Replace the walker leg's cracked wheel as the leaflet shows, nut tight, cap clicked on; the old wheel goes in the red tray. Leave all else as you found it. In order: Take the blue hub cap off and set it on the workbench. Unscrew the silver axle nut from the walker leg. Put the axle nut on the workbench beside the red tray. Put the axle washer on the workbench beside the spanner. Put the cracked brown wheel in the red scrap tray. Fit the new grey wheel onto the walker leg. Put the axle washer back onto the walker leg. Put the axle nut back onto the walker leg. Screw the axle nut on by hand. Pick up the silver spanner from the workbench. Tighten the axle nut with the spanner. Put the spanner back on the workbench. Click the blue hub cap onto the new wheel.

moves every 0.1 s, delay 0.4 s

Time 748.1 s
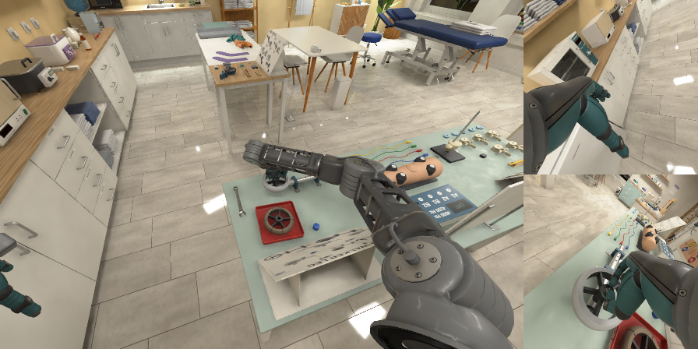C547 R513666406500600500593500537002t517534606i519558609m507545563r490543556e564602346 L396593276499600500586500449096t515512623i521394624m504394625r487393622e413580179 E440547

Rm500498507r500499505
R500500500500496500500m500498507r500499506
R500500501500477501500m499500506r500499506
R501500502500456501500t501500500m499501504r500499505
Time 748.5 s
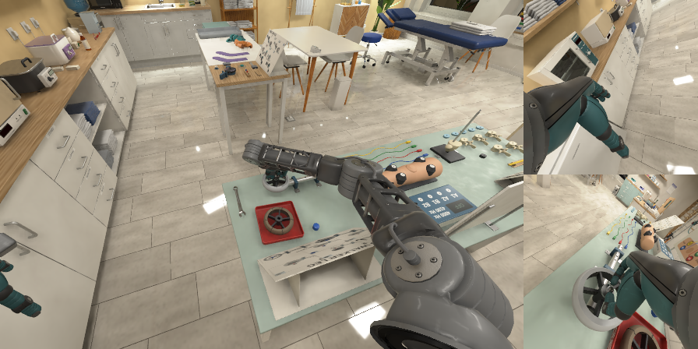C547 R513666406500600500593500537009t517529607i518563608m507544564r490542556e564603346 L396593276499600500586500449096t515512623i521394624m504394625r487393622e412580179 E440547

R502501502500445500500m500501503
R501501501500442500500
R500500501499442501500
R500500501499443501500
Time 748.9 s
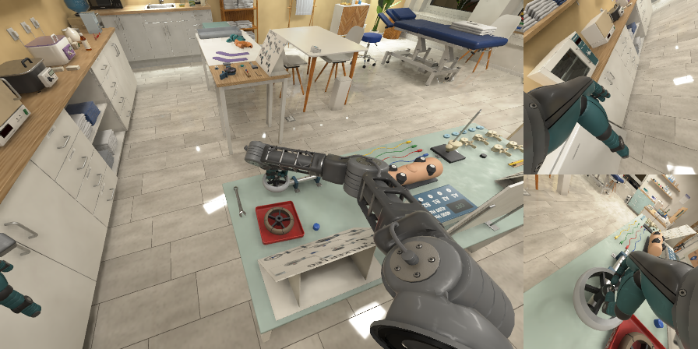C547 R514666406500600500577500564008t517530606i518564608m506543572r490540564e572598346 L396593276499600500586500449096t515512623i521394624m504394625r487393622e413580179 E440547

R499500501499446501500
R499500500499449501500
R500500501499458501500
R500499501499469502500
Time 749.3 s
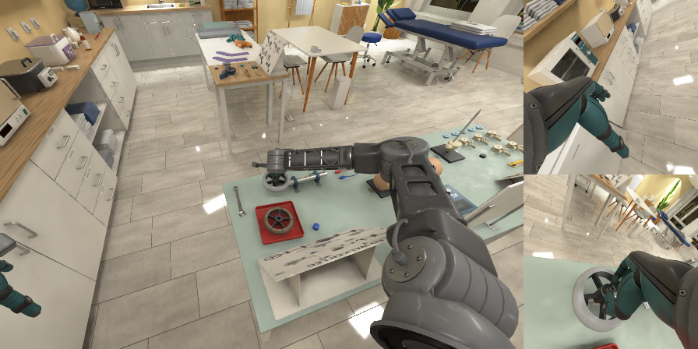C547 R514666407501600500504500600008t518530606i518564608m507543574r490541565e588580346 L396593276499600500586500449096t515512623i521394624m504394625r487393622e412580179 E440547

R499500501499477501500
R500500501500479501500
R500500500500480501500
R500499500500481501500t500505500i501495499
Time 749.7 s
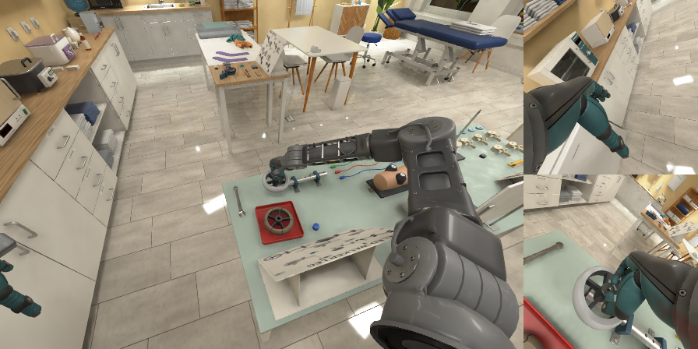C547 R513666407500600500446501584008t518530606i518564608m507543574r490541565e591570344 L396593276499600500586500449096t515512623i521394624m504394625r487393622e412580179 E440547

R499500501500488500500
R499500501500495500500i501495500
Rt499497500i500495500
Rt500498500i499500500
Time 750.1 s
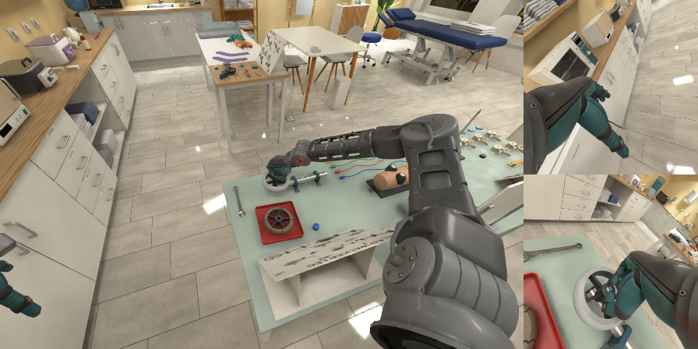C547 R513666407500600500424500566007t518531606i518563608m507543574r490541565e591570344 L396593276499600500586500449096t515512623i521394624m504394625r487393622e412580179 E440547

Rt500502498i500498498m500500499
Rt501506498i501496497m500500497r500500497
Rt500503498i500497498
R500500499500501500500t500502500m500500497r500500497
